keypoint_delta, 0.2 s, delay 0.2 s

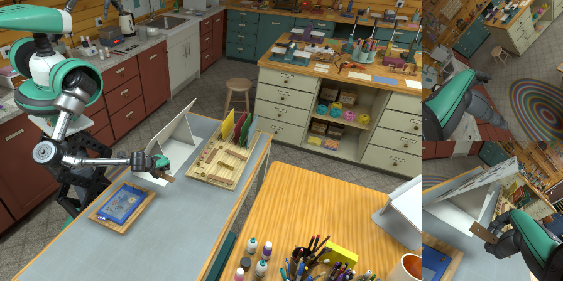R -217 844 852, 5 99 12, 41 -13 90, 21, tips 14 27 124, 24 64 126, 6 63 125, -10 42 56, -22 41 51. L -545 392 1655, 0 100 0, -64 0 -76, 96, tips 15 12 123, 21 -106 124, 4 -106 125, -13 -107 122, -28 -104 102. Base. Camera 977, 1 61 79, 100 -1 0

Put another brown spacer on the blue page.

R404524518494498492482507465t501512497i499494499m500495498r500500500l500500500 L500500500 B500500500
